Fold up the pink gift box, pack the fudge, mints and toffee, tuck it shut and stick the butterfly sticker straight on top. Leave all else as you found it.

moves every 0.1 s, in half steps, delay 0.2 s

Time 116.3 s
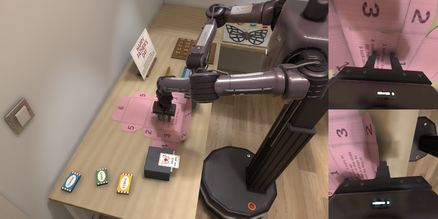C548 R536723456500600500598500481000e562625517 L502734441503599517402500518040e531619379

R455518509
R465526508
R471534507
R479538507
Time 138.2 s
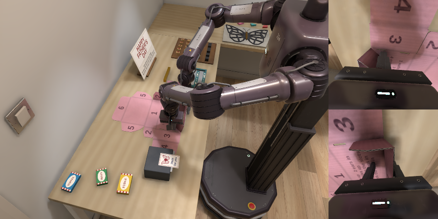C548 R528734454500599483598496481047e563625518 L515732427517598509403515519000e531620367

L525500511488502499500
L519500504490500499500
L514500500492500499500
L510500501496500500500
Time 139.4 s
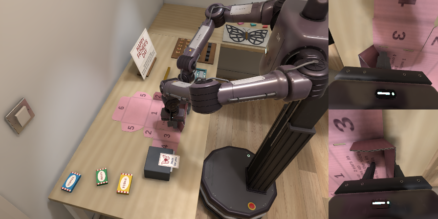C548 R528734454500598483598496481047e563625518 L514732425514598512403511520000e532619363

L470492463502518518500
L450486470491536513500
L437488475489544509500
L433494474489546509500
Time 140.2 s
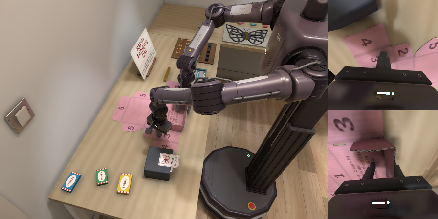C548 R528734454500599483598496481047e563625518 L491730411501600505423498564000e531614364

L462512486494524503500e502524532
L481514494496510502500e504522520
L494516497
L500516498
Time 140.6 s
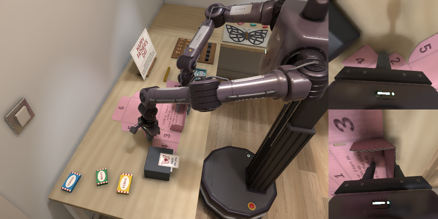C548 R528734454500599483598496481047e563625518 L483733407500600500436500577000e531619370

L500510500
hold
hold
L503502510
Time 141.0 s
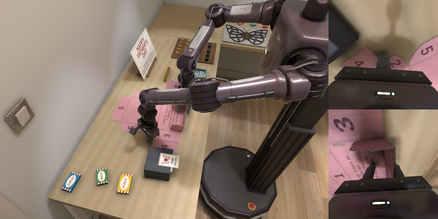C548 R528734454500599483598496481047e563625518 L483734407500600500436500577000e531621371

L504500518
L502500516
L501498508
L501494508
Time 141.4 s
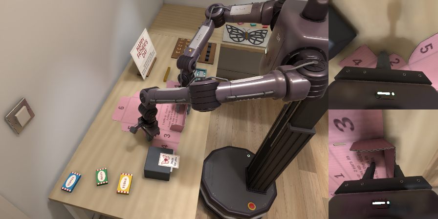C548 R528734454500599483598496481047e563625518 L483734409500600500436500577000e531621372

L501488508
L501478510
L501470512
L504468516
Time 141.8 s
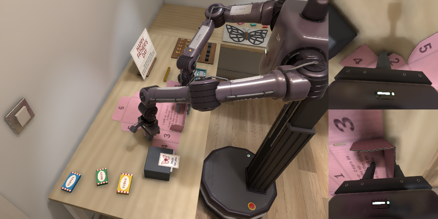C548 R528734454500599483598496481047e563625518 L483732409500600499436500577000e531619372

L504472514
L502494496
L497520476
L495538478
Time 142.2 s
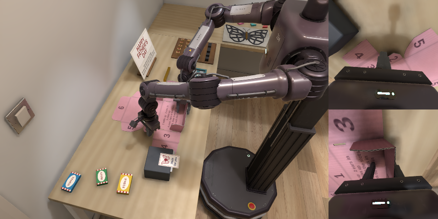C548 R528734454500599483598496481047e563625518 L483727411500600500436500577000e530616370

L497540494
L503526508
L504504514
L501484512
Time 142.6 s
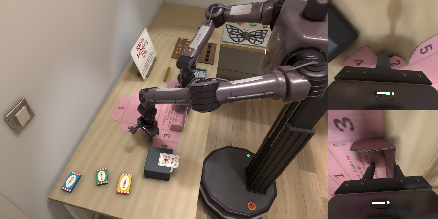C548 R528734454500599483598496481047e563625518 L483734409500600500436500577000e531621372

L501470510
L504462518
L505460530
L509466543
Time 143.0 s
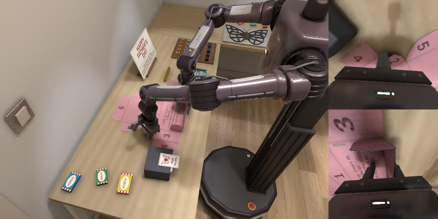C548 R528734454500599483598496481047e563625518 L483729411500600500436500577000e531618371

L510472555
L511486563
L509496559
L510508551
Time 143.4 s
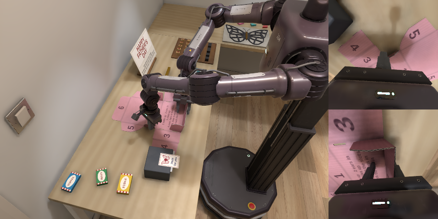C548 R528734454500599483598496481047e563625518 L485723424500600500436500577000e530615376

L509518543
L508526533
L507532525
L504536516
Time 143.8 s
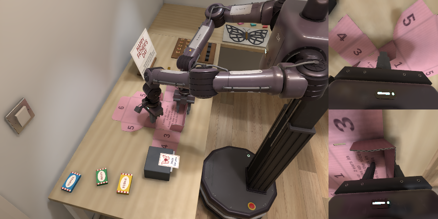C548 R528734454500598483598496481047e563625518 L487727433500600500436500577000e532619386

L501534510
L500524504
L500514500
L502512498
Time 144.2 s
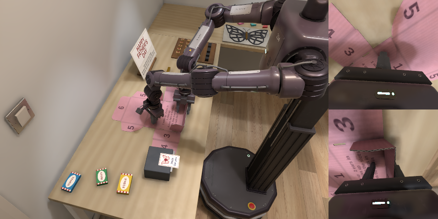C548 R528734454500598483598496481047e563625518 L488733435500600500436500577000e534624391

L502508496
L499486490e492480487
L498460480
L494450464
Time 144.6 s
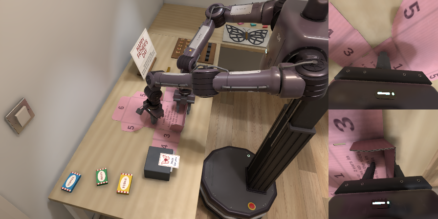C548 R528734454500598483598496481047e563625518 L488732434500600500436500577000e534623390

L492458453500498500520
L492476453500482496500
L494494464499462494540
L497502470497454492500
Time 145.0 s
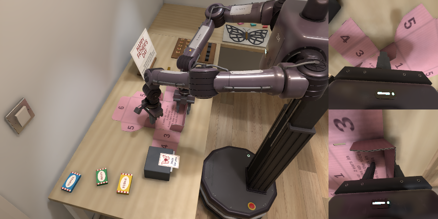C548 R528734454500599483598496481047e563625518 L486723425501600500432500573000e531616380

L497504474495454493540
L498506482495456493540
L499508494495458491540
L500510498495462491540
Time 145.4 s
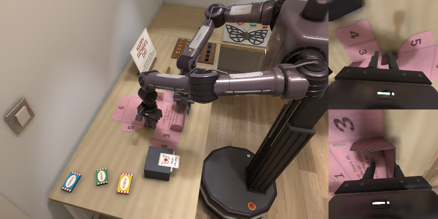C548 R528734454500599483598496481047e563625518 L485724420506600499411506545041e531619379

L500508502495466493540
L500506502497476494534
L502502500498486496500
hold
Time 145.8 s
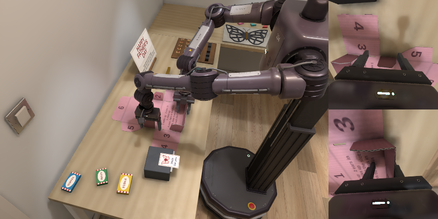C548 R528734454500598483598496481047e563625518 L485726421513599498403513521098e534624388

L502500498500498500500
hold
hold
L502500500
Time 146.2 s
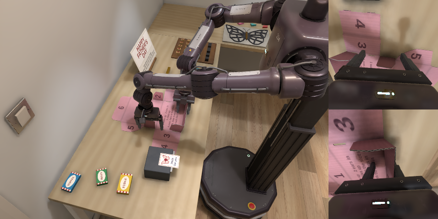C548 R528734454500598483598496481047e563625518 L485726420514599498403514518103e534625390

L502500502
L508500517
L514502531
L519504524
L521502510
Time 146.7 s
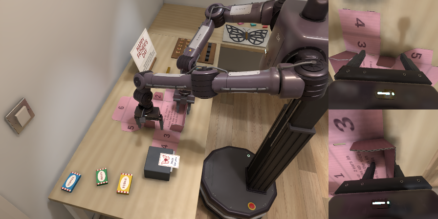C548 R528734454500599483598496481047e563625518 L486726423514599498403514518103e535625393

L516494500
L512486499
L516482496
L520478496
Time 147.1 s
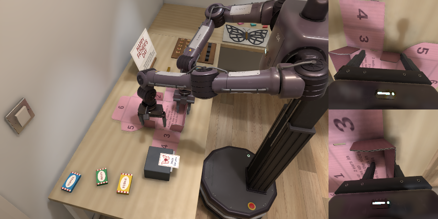C548 R528734454500598483598496481047e563625518 L489725426513599498403513518104e533623387

L526476495
L530474495
L536478494e492476469
L541484493e493474473
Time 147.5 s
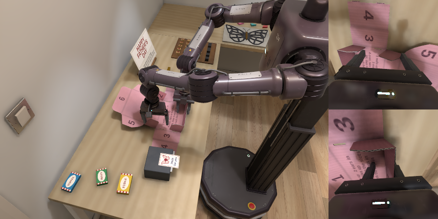C548 R528734454500598483598496481047e563625518 L493720425513599498403513518104e531619378

L545490491
L545496491500502498504
L541504491500502500500
L538508494500500504496
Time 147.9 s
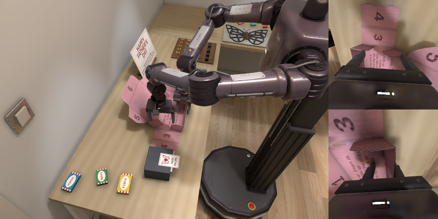C548 R528734454500598483598496481047e563625518 L502716424512599498403512519104e530615370

L528514495501500510500
L514516496501500512481
L504514498503500510500
L498510500503500506492
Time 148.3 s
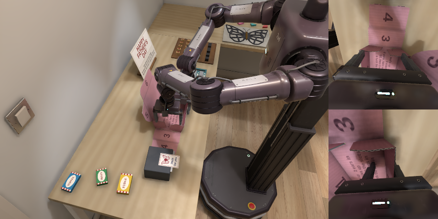C548 R528734454500599483598496481047e563625518 L507718423505600499402505519095e531616363

L494512499500500504500
L494512501500500504500
L496512498500500502500
L498514498
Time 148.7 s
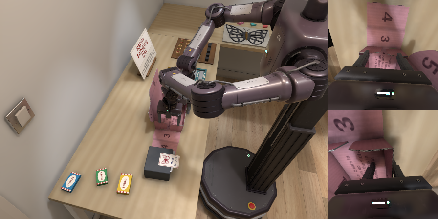C548 R528734454500599483598497481047e563625518 L507719423499600500402499519081e531616362

hold
hold
R502462500
R500406502500496498489 L500514496500500498496
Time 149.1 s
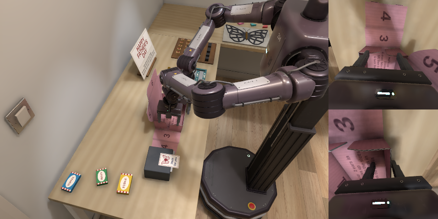C548 R528734454500598483598497481047e563625518 L507719423498600501402498519081e531616362

R491390513501484506500 L502514496
R487410530504470516469 L504516496498500496491
R479436547507456525500e519440540 L505516495498500496500
R475456561508446531473 L504514496498500498495
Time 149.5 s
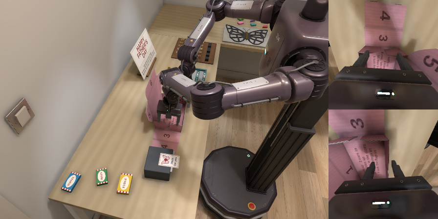C548 R526714458497599484600502493036e565614525 L506719424498600501402498519071e531616361

R477472575510442535500 L504514496
R483480582513444539491 L504514496
R488486588513446541500
R488488590515446541500e582484565
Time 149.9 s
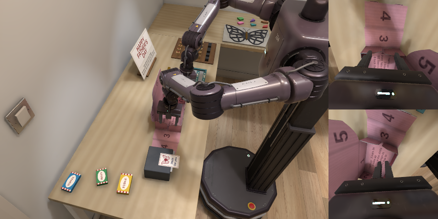C548 R521707471479597486592524530002e575605538 L507719423498600501402498519065e531617361

R485494592517446542500e594500562 Le499504510
R483500593519444542500e601522557 Le499502512
R483510593521446540500e595530541
R479522583523448540500e580538529
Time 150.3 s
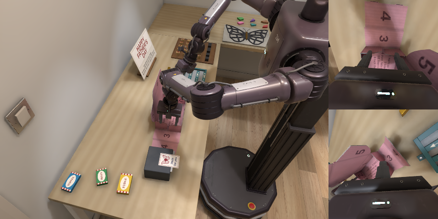C548 R518705491456588483561543567000e596605552 L507719423498600501402498519065e531616362

R478550553521450542500e539548510
R480576516519456540500e499554494
R484568470513470527500e470552483
R484542435508486513500e455542477
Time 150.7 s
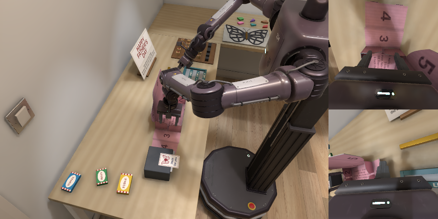C548 R514714507439575476517543589000e606615555 L507719423498600500402498519065e531616362

R486522435e461528480
R493514457500498502500
R497508478
hold
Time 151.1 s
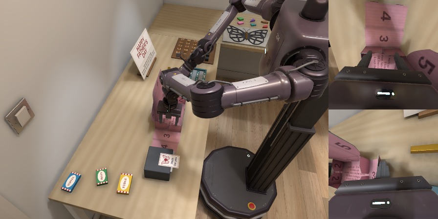C548 R510722496434570473504539592000e598622551 L507719423498600501402498519065e531616362

R502500496
hold
hold
hold
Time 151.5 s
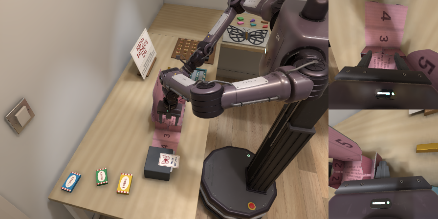C548 R510723495434570472504539592000e598622551 L507719423498600500402498519065e531616362

hold
R502498496
hold
hold
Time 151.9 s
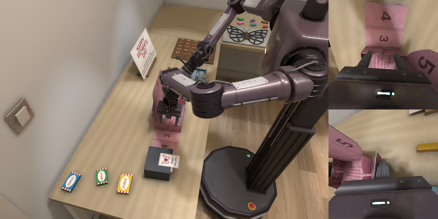C548 R510723495434570472504540592000e598622551 L507719423498600500402498519065e531616362

hold
R498492484
R497486472502500500514
R496480468 L505514495
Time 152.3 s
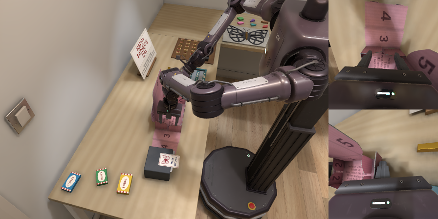C548 R510722494434570472504540592000e598622551 L507719423498600500402498519065e531616362

R497480470500500500534
R495484474
R497490478500500500540
R498496480500500500529
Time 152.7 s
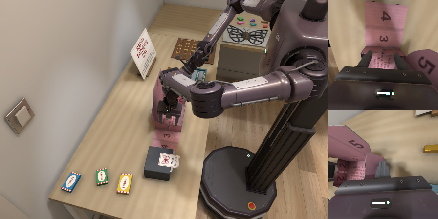C548 R509719489434570473504539592012e596621550 L507719423498600500402498519065e531616362

R498500484
R496502486
R494502485500500500493
R493502479
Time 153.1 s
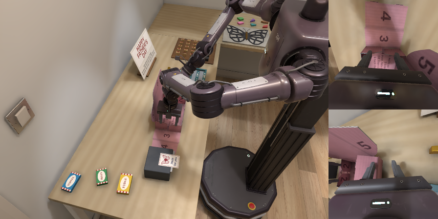C548 R508718485434570473504539592048e594622549 L507719423498600500402498519065e531616362

R493502475502500500486
R497502470510502497500
R499502470520506496489 L505514495
R499508472525510493500
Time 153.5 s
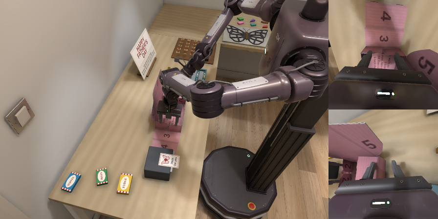C548 R507718480434570473504539592036e591623547 L507719423498600500402498519065e531616362

R498512468527510493500
R499514474531510492500e442512452
R500512480529510493500
R500514486528510495500
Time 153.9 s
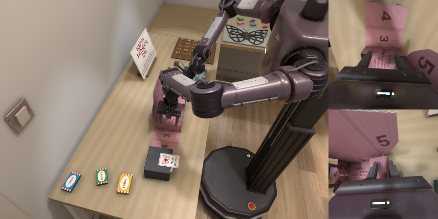C548 R507720474437577495513517598032e580625539 L507719423499600500402498519065e531616362

R501520494526508495500
R501524494514504496500
R502528496504500498486
R502528500
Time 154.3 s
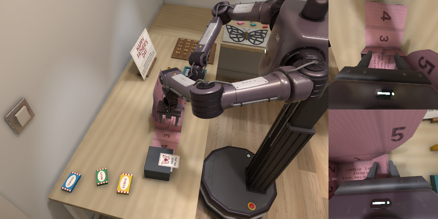C548 R507723473439578512519500598032e574630530 L507719423498600501402498519065e531616362

R502524504498500500490
R503518510498500500468
R504512514
R503508508
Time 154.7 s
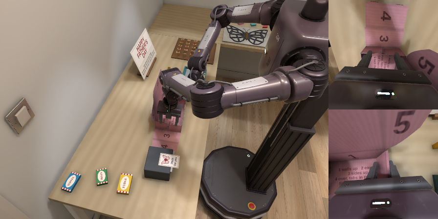C548 R507728473439579512519500598029e574631530 L507719423499600501402498519065e531616362

R503508506
hold
hold
R500506498
